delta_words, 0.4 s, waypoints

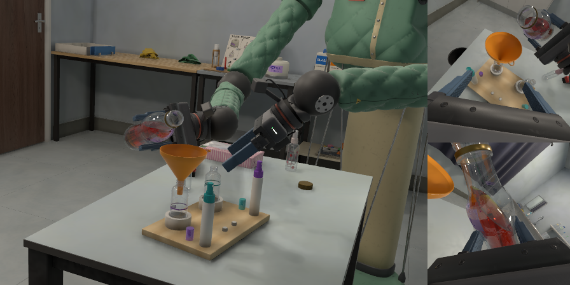R -139 263 1061, -85 6 -52, -29 -88 37, 58. L 61 269 949, -71 70 9, 12 0 99, 110. Base. Camera 449, 2 25 97, 100 -9 0

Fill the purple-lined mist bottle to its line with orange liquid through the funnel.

R left 1 up 1 away 1 close 4 L right 0
